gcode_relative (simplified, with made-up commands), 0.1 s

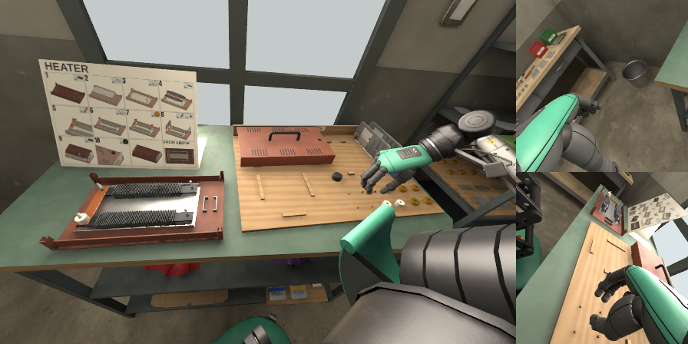R 202 -531 96, 0 1 -100, 64 77 1, 26, tips 15 26 124, 24 68 125, 7 67 126, -10 40 66, -21 39 60. L 377 424 166, -1 0 -100, -85 -52 1, 96, tips 15 12 123, 21 -106 124, 4 -106 125, -13 -107 122, -28 -104 102. Base. Head -35 37. Camera 139 -50 449, 55 -46 -70, -57 -82 9

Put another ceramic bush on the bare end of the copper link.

T1 G91 G1 X-9.3 Y-17.5 Z-11.4 A0.0 B0.0 C0.0 S26.6
